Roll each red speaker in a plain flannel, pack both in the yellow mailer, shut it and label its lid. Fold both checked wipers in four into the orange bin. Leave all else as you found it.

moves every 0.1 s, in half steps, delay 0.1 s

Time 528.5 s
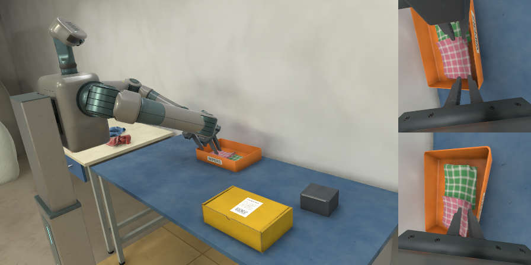C518 R508669670527591532431542441018e491592564 L487669695536591522431542441023e390564694

R479414461492504506500 L467418482494496509500
R479414453491502504509 L462418478497498510509
R479420446491500504500 L457420477497500510500
R480422441491500504513 L453422472499500508513
R480428431491500504500 L446426472497500510500
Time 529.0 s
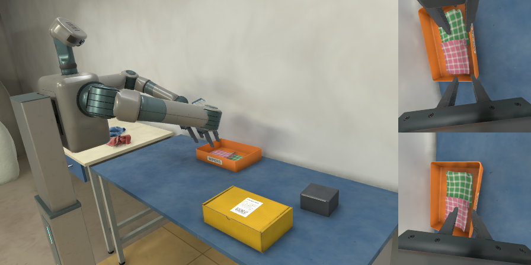C518 R504652663525593527428536440040e497584560 L481654691530593520430536438039e387552698

R478428425492500503516 L442430467497500510516
R477434416491500504500e529462448 L436432465497500510500e476446515
R478438410492500503513 L432436463499500508514
R479446409493500505500 L432442463499500508500
R480458413493500505508 L436452465499500508508
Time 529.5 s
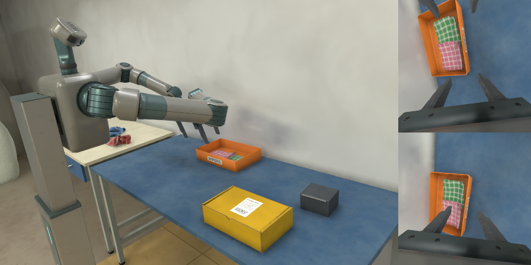C518 R501639648523595522428532439082e503577550 L470639685525595519428531438082e381540702

R483468428 L445462471
R487476443494500502500 L457472477499500506500
R492486464 L472484485
hold
R497496492498500501500
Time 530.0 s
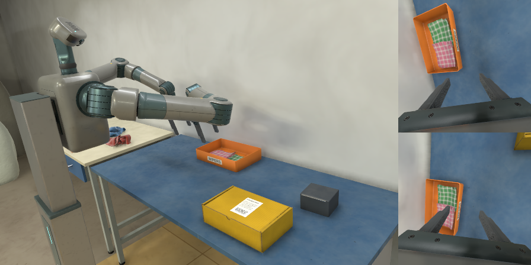C518 R498632634522596519427529438090e507574540 L460632679521596518427528438090e376534704

hold
R497498500 L497498500
R497498500
hold
hold
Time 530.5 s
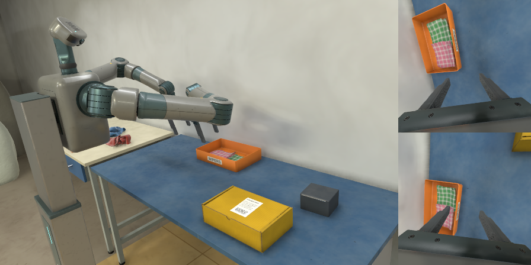C518 R498632633521596518427528437090e507573539 L459632679521596518427528437090e376534704

hold
hold
R497498500
hold
hold
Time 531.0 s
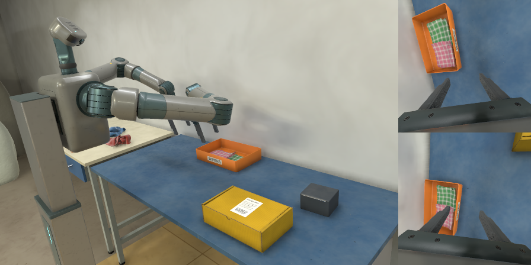C518 R498632633521596518427528437090e507573539 L459632679521596518427528437090e376534704

done
